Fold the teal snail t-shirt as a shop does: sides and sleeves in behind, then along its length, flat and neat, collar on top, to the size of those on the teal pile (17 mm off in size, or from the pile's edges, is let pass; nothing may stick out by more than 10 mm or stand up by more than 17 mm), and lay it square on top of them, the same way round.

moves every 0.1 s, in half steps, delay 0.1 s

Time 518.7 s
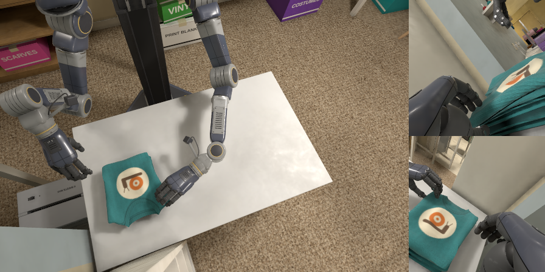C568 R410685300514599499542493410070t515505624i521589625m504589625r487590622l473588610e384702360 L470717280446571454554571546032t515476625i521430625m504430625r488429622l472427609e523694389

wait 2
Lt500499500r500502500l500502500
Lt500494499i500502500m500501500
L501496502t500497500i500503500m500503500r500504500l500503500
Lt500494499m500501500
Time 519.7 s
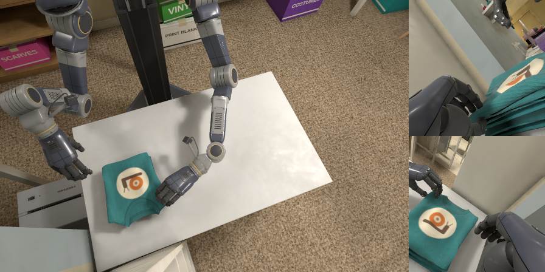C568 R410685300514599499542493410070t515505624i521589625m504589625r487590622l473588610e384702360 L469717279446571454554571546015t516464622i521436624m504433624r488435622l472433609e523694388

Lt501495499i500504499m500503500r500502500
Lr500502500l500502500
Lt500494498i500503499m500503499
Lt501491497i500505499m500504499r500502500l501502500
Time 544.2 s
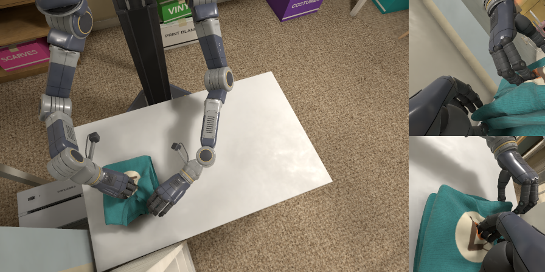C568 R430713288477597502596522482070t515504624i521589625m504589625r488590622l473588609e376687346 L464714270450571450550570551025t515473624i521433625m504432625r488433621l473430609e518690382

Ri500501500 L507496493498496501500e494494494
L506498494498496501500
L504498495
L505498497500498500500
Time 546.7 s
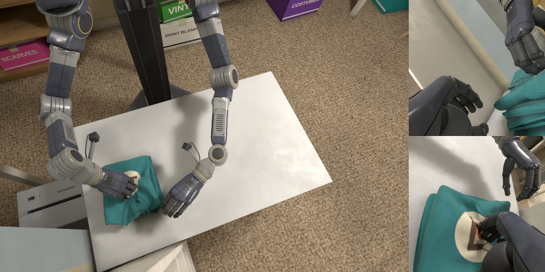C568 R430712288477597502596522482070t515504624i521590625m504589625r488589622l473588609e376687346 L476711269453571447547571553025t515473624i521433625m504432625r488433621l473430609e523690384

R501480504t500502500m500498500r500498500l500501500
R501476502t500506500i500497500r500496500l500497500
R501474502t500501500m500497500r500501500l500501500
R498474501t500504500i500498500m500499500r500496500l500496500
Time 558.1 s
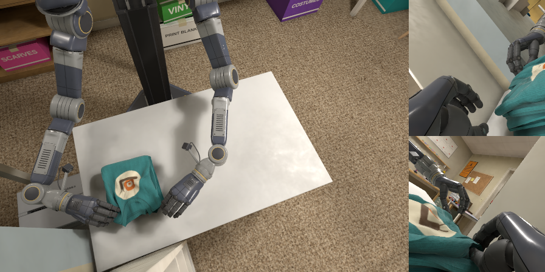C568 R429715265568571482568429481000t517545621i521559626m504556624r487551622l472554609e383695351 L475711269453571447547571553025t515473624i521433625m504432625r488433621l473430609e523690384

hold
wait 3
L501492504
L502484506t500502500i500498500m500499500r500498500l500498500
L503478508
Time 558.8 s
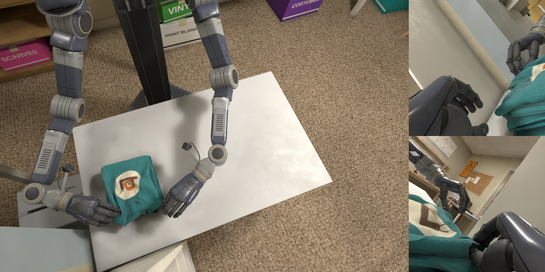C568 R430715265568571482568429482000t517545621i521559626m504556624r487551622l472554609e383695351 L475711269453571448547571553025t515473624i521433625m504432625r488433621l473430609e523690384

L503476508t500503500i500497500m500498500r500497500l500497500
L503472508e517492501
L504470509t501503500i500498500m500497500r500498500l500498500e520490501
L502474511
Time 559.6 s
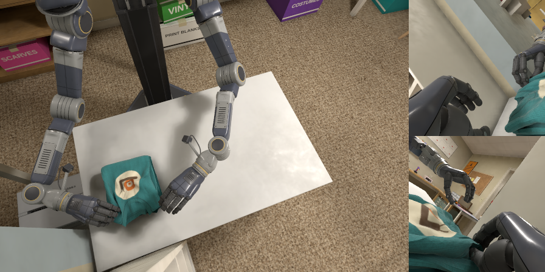C568 R430715265568571482568429482000t517545621i521559626m504556624r487551622l472554609e383695351 L476701272453571447547571553036t515479624i521428625m504428625r488428621l472426609e529689386

L494492513503498501500t500503500i500497500m500497500r500497500l500497500
L494492513504496499500t500502500
L494492513504492499500t500503500i500498500m500497500r500497500l500497500
L493492514506492498500t500502500
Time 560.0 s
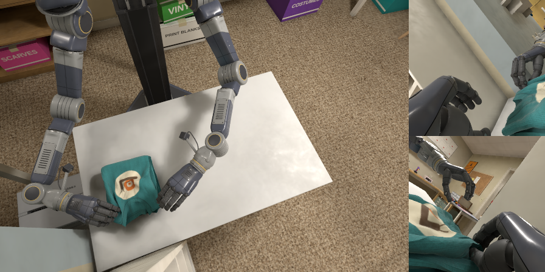C568 R430715265568571482568429482000t517545621i521559626m504556624r487551622l472554609e383695351 L474700274454572448546569555041t515481624i521425625m504425625r488424621l472422609e531689388

L491492516508490497500t500503500i500498500m500498500r500498500l500498500
L490492514509488499500t500502500i500498500
L488494515509486499500t500503500i500497500m500498500r500498500l500498500e535460491
L487494516511486498500l500498500e529462490
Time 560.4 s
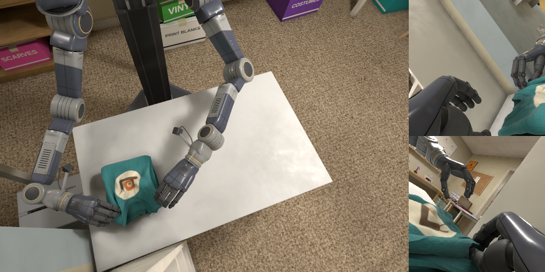C568 R430715265568571482568429482000t517545621i521559626m504556624r487551622l472554609e383695351 L473699277459575449542566563046t515484624i521423625m504422625r488422621l472420609e537686389

L485492517512486499500t500501500e504490495
L482494517514482500500t500502500i500498500m500498500r500498500l500498500
L479494516516480499500t500501500
L481494515515478497500t500503500i500497500m500497500r500497500l500497500
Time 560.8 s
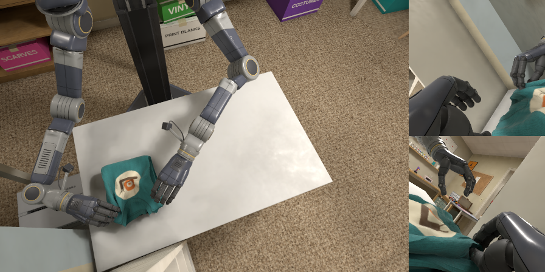C568 R430715265568571482568429482000t517545621i521559626m504556624r487551622l472554609e383695351 L469698280466580451535559573050t515486624i521421625m504421625r488420621l472418609e538683388

L483494514517476496500t500501500i500499500m500499500r500498500l500499500
L483494514518474495500t500503500i500497500m500497500r500497500l500498500
L481496515519472497500t501501500i500499500m500499500r500499500
L478496514519472497500t501503500i500497500m500497500r500497500l500497500
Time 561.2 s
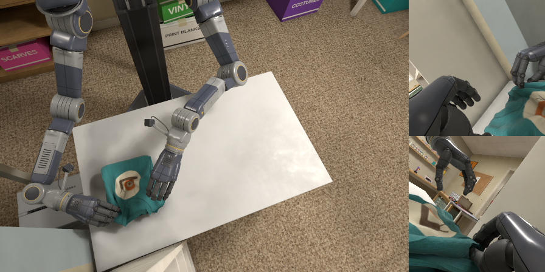C568 R430715265568571482568429482000t517545621i521559626m504556624r487551622l472554609e383695351 L465697283476587458522547585055t514488624i521418625m504418625r488417621l472416609e529689387

L477494513519472497500t500501500i500499500m500499500r500499500l500499500
L477494513519472497500t500503500i500497500m500497500r500497500l501498500
L477498513519472497500t500501500i500499500m501499500r500499500
L477496513519474497500t500504500i500497500m501497500r500497500l501498500
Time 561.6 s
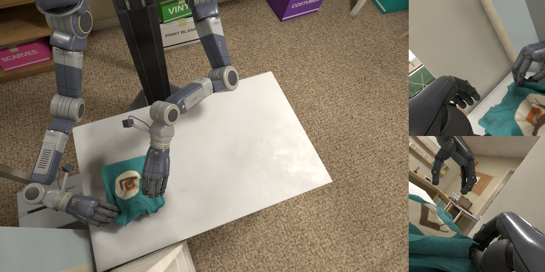C568 R430715265568571482568429482000t517545621i521559626m504556624r487551622l472554609e383695351 L460697286486593467503533594059t515490624i521416625m503416625r488415621l472413609e520687380

L476496514521474496500t500502500i500499500m500499500r500499500l500499500
L477498513520474494500t500504500i500497500m500496500r500497500l500497499
L479498512518474495500t500501500m500498500l500499500
L481496510518476498500t500503500i500496500m500496500r500496500l500497499
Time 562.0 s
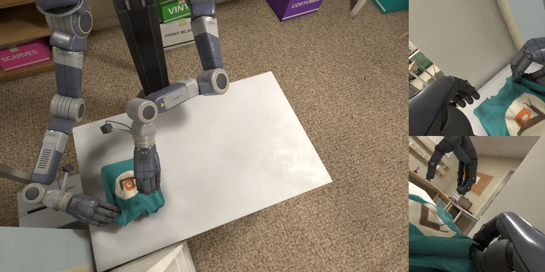C568 R430715265568571482568429482000t517545621i521559626m504556624r487551622l472554609e383695351 L455697289494598480483518597065t515493624i521413625m504413625r487413621l473410609e510681373

L482496509516478499500i500498500m500499500r500498500l500498499
L482498509515480497500t500504500i500497500m500497500r500497500l500497499
L485498510514482496500t500502500i500499500r500499500
L487498509511484498500t500503500i500497500m500497500r500497500l500498499
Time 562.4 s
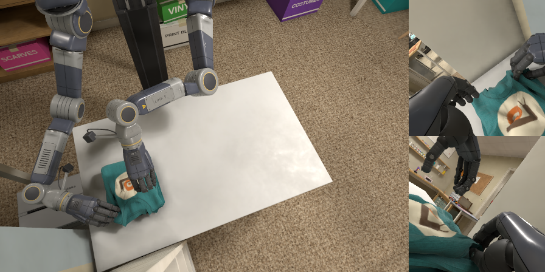C568 R430715265568571482568429482000t517545621i521559626m504556624r487551622l472554609e383695351 L451697291498600493467506594071t515496624i521410625m504410625r487410621l473408608e500674368

L490498507509486499500
L493498504506492498500
Ll499497499
hold
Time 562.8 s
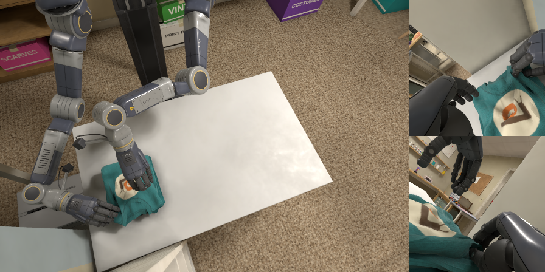C568 R430715265568571482568429482000t517545621i521559626m504556624r487551622l472554609e383695351 L448697292500600500457500590076t515499624i522407626m504408625r487407621l473409609e493670366

hold
hold
L502502503
L501504502
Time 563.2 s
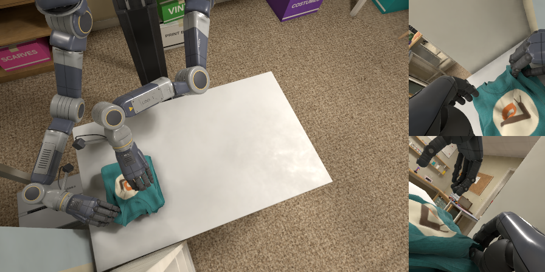C568 R430715265568571482568429482000t517545621i521559626m504556624r487551622l472554609e383695351 L448697292500600500457500590077t515499624i522407626m504408625r487407621l472406607e493670366

L501508502
L499514503e503498498
L499518503e503502501
L500520500
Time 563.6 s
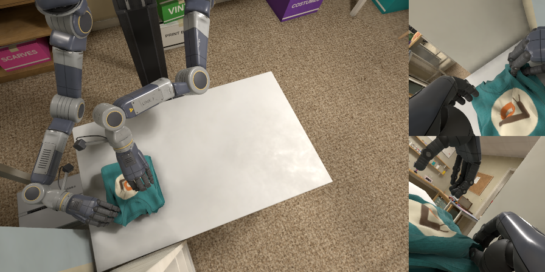C568 R430715265568571482568429482000t517545621i521559626m504556624r487551622l472554609e383695351 L448699292500600500457500590077t515499624i522407626m504408625r487407621l472406607e493670366

L498524501
L499524503
L500524500
L500526500
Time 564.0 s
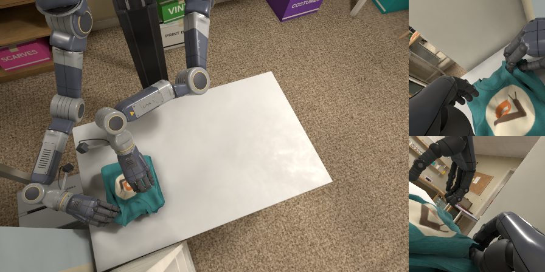C568 R430715265568571482568429482000t517545621i521559626m504556624r487551622l472554609e383695351 L448704291500600500457500590077t515499624i522407626m504408625r487407621l472406607e493672367

L499528503
L499526503
L500524500
L500522500
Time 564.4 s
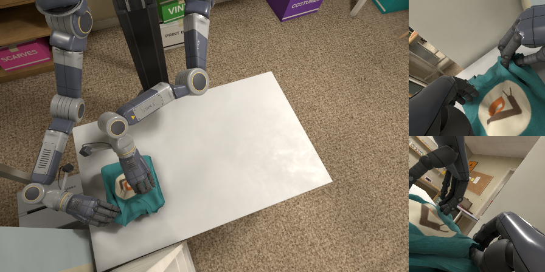C568 R430715265568571482568429482000t517545621i521559626m504556624r487551622l472554609e383695351 L447710291500600500457500590077t515499624i522407626m504408625r487407621l472406607e493675369

L499518503
L499514503
L500510500
L501506502t500502500i499498500m500498500r500498500l500499499
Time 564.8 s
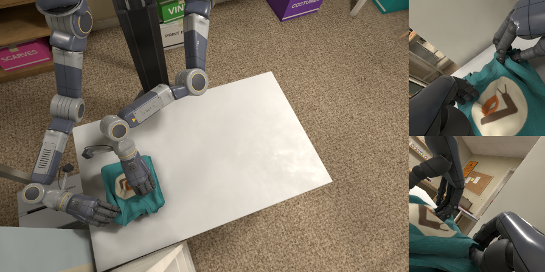C568 R430715265568571482568429482000t517545621i521559626m504556624r487551622l472554609e383695351 L447715291500600500457500590077t515499624i521407626m504408625r487407621l472406607e492676369

hold
Lt500504500i500496500m500496500r500497500l500497499
Lm500496500
Lt501505500i500495500m500494500r500497500l499494498
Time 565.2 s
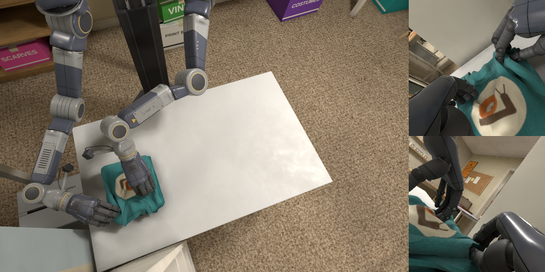C568 R430715265568571482568429482000t517545621i521559626m504556624r487551622l472554609e383695351 L447716291500600500457500590080t515501624i521405626m504406625r487405621l473407608e492676369

Lm500495500
Lt501505499i500495499m500494499r500497500l500497498
Lm500495499l500498499
Lt500505499i501495499m500494500r500496500l500498499
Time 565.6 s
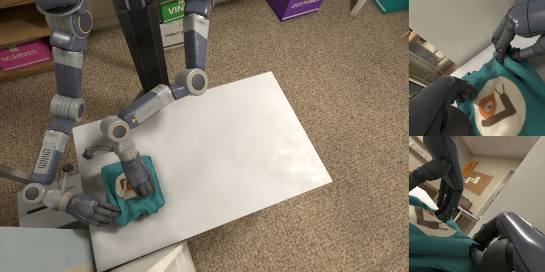C568 R430715265568571482568429482000t517545621i521559626m504556624r487551622l472554609e383695351 L447716291500600500457500590090t515505624i521401626m504401625r487402621l472402605e492676369

Ll500498499
Lt500505499i501496499m500496500r500496500l500498499
Lm500497500r500498500
Lt501504498i500497499m500496500r500497500l500498499
hold
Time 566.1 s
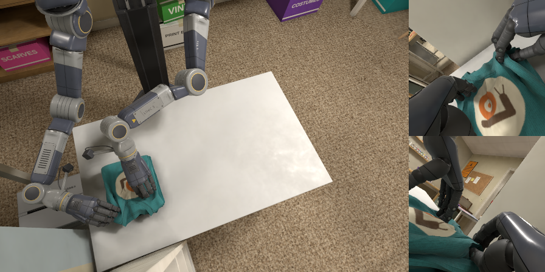C568 R430715265568571482568429482000t517545621i521559626m504556624r487551622l472554609e383695351 L447716291500600500457500590096t515511623i521395624m504395625r487397622l472398604e492676369

hold
Li500500499m500499500
Lt500499501i500501500
Lt500497501i500502501m500500499
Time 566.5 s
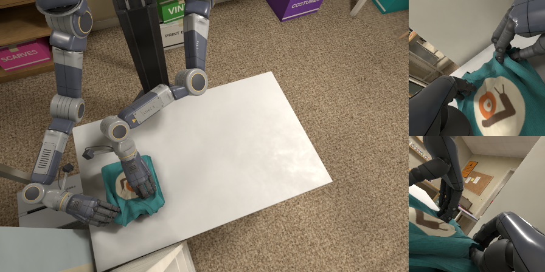C568 R430715265568571482568429482000t517545621i521559626m504556624r487551622l472554609e383695351 L447716291500600500457500590096t516513622i521393624m504393625r487395622l472397603e492676370

Lt500495501i500504501
Li499506502m500501500
Lt500496501i499506502
Li500506502m500501501
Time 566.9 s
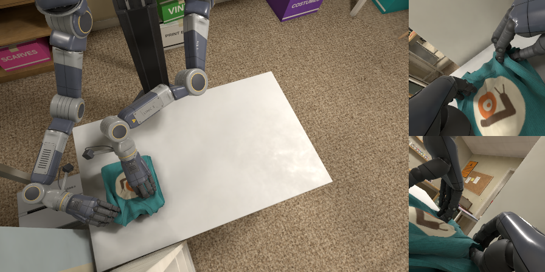C568 R430715265568571482568429482000t517545621i521559626m504556624r487551622l472554609e383695351 L447716291500600500457500590096t515509623i521397624m504393625r487395622l472397603e492676370

Li500506501m500501500
Lm500501500
Lm500502500
Li500503501
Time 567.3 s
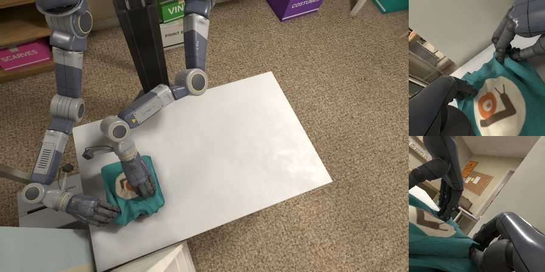C568 R430715265568571482568429482000t517545621i521559626m504556624r487551622l472554609e383695351 L447716291500600500457500590094t515507624i520402626m504395625r487395622l472397603e492676369

Li500504502
Li500504501
hold
Li501502500
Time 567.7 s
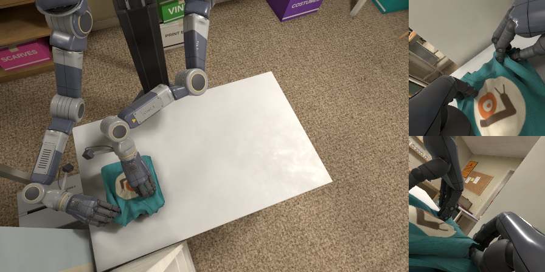C568 R430715265568571482568429482000t517545621i521559626m504556624r487551622l472554609e383695351 L447716291500600500457500590092t515507624i520404627m504395625r487395622l472397603e492676369

Li501500500
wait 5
Lm500501501
hold
hold
hold
hold
Li499500500m501500500
Li499500500
hold
Li501500500
Lm500501500
Lt501499500
hold
hold
hold
Lm500500499
hold
hold
Lt500499500m499501500
hold
hold
Lt499500500m500501501
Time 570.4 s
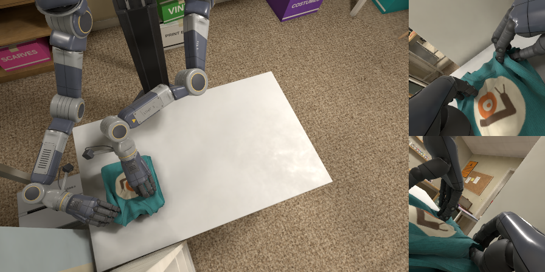C568 R430715265568571482568429482000t517545621i521559626m504556624r487551622l472554609e383695351 L447716291500600500457500590092t515507623i521403626m504395625r487395622l472397603e492676370

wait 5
Lt500499500r500501500
Lt500501499i500498499m500498500r500498500l500498499
hold
Lm501498500
Lt500500501i500499500
hold
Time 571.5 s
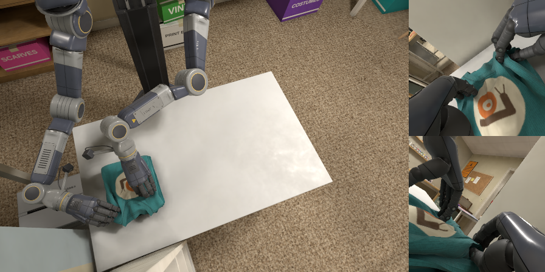C568 R430715265568571482568429482000t517545621i521559626m504556624r487551622l472554609e383695351 L447716291500600500457500590095t515508623i521402626m504394625r487393622l472395602e492676370

Li500501501
Lt500499500i500502501m500498500
Lt500500499
L501500502
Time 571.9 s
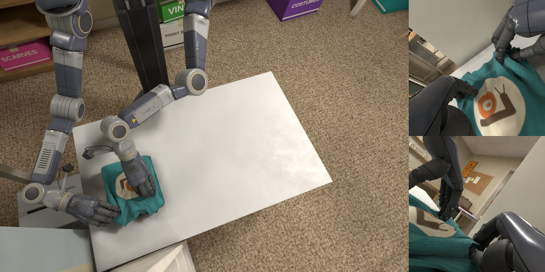C568 R430715265568571482568429482000t517545621i521559626m504556624r487551622l472554609e383695351 L447716291500600500457500590094t516507624i521403627m504394626r487393622l472395602e492676370

Li500499499
hold
Lt501500500i500498499
hold
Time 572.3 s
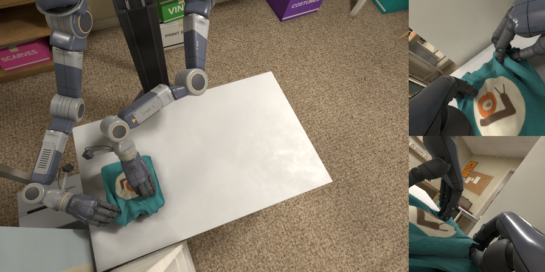C568 R430715265568571482568429482000t517545621i521559626m504556624r487551622l472554609e383695351 L447716291500600500457500590095t515508623i520402626m504393626r487393622l472395602e492676369

Li500501501m500499499
hold
Li501501500
hold
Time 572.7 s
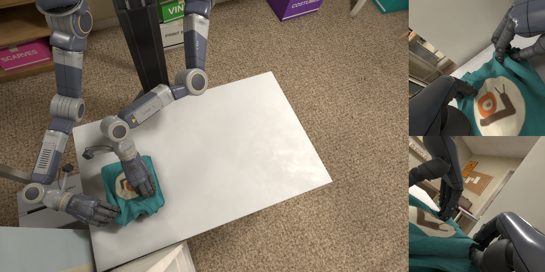C568 R430715265568571482568429482000t517545621i521559626m504556624r487551622l472554609e383695351 L447716291500600500457500590095t516508623i520403627m504393625r487393622l472395602e492676369

Li501499499
hold
Li500501501
Li500503501
Li500502501m499500501
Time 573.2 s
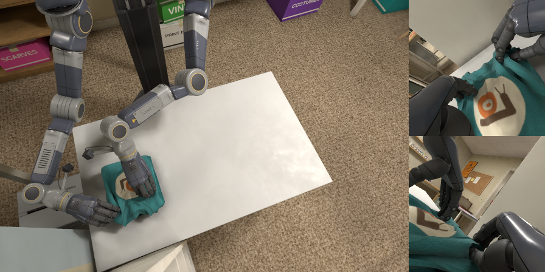C568 R430715265568571482568429482000t517545621i521559626m504556624r487551622l472554609e383695351 L447716291500600500457500590095t516508623i521402626m504393625r487393622l472395602e492676370

hold
Li501500500
hold
Lt499500500i500499500
Li500499500
hold
Li500499499m500499499
Li500498499
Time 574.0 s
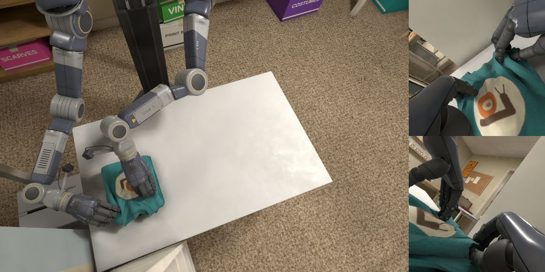C568 R430715265568571482568429482000t517545621i521559626m504556624r487551622l472554609e383695351 L447716291500600500457500590095t515508623i521403627m504394626r487393622l472395602e492676369

Lt501500500
Lm501499500
hold
Li501500500
hold
Li501501500
Li500501501
Li500502501
Lm499500500
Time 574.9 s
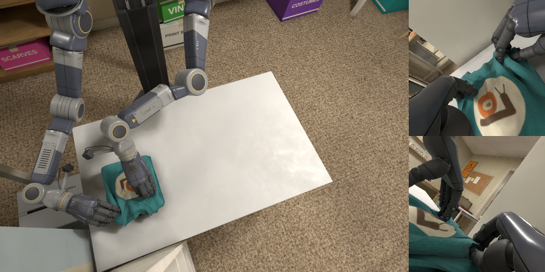C568 R430715265568571482568429482000t517545621i521559626m504556624r487551622l472554609e383695351 L447716291500600500457500590095t516508623i521402626m504393625r487393622l472395602e492676370

Li500501500
Li500499499
hold
hold
Li500501500
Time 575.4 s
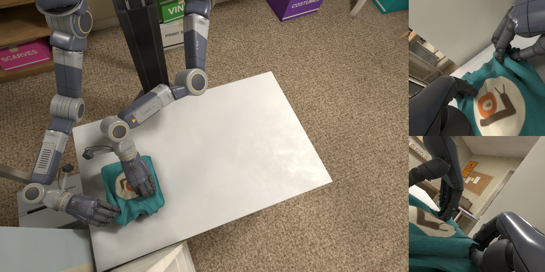C568 R430715265568571482568429482000t517545621i521559626m504556624r487551622l472554609e383695351 L447716291500600500457500590095t516508623i521403626m504394625r487393622l472395602e492676369

Li500502501
Li500503501m501500500
Li500503501
Li500501500
hold
hold
Li500502501m500499501
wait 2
Lt501500500i501501500m500499500
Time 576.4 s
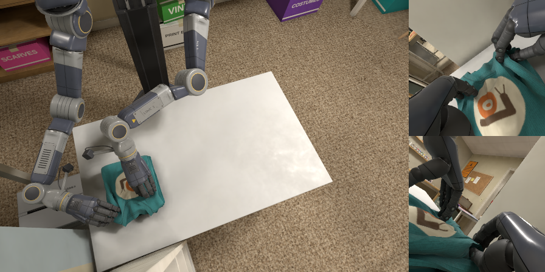C568 R430715265568571482568429482000t517545621i521559626m504556624r487551622l472554609e383695351 L447716291500600500457500590095t516508623i521403627m504394626r487393622l472395602e492676370

Li501500499
Li501499499m500499499
Li500499500
hold
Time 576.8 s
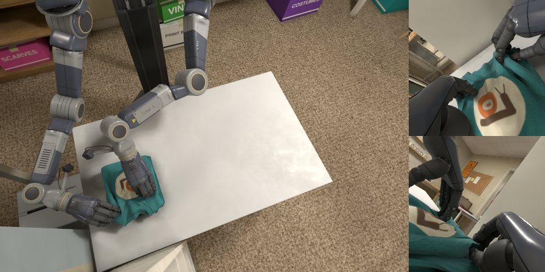C568 R430715265568571482568429482000t517545621i521559626m504556624r487551622l472554609e383695351 L447716291500600500457500590095t516508623i521402626m504394626r487393622l472395602e492676370

Li500501500
Li500501500m499499500
hold
Li500502501
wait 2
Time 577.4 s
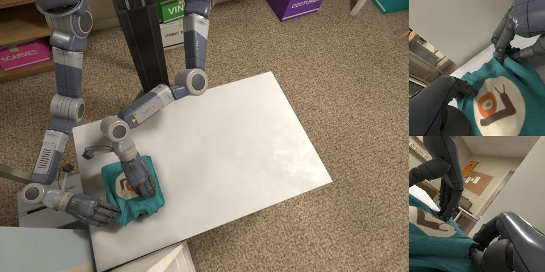C568 R430715265568571482568429482000t517545621i521559626m504556624r487551622l472554609e383695351 L447716291500600500457500590095t516508623i521403626m504393625r487393622l472395602e492676369

Li500501500
Li500500499
Lm501500500
Li500499500
hold
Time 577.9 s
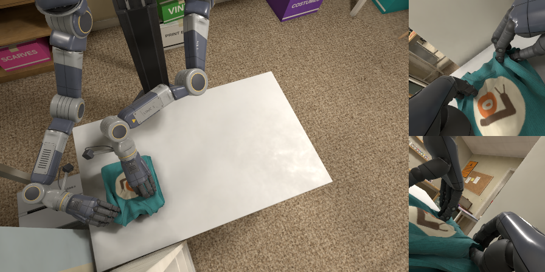C568 R430715265568571482568429482000t517545621i521559626m504556624r487551622l472554609e383695351 L447716291500600500457500590095t516508623i521403626m504393625r487393622l472395602e492676369

Li500501501
hold
hold
hold
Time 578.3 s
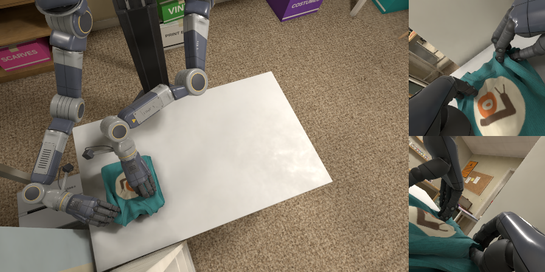C568 R430715265568571482568429482000t517545621i521559626m504556624r487551622l472554609e383695351 L447716291500600500457500590095t516508623i521403627m504393625r487393622l472395602e492676370

Li501500500
Li501499499
Li501498499
hold
Li500499500
Li500500501
hold
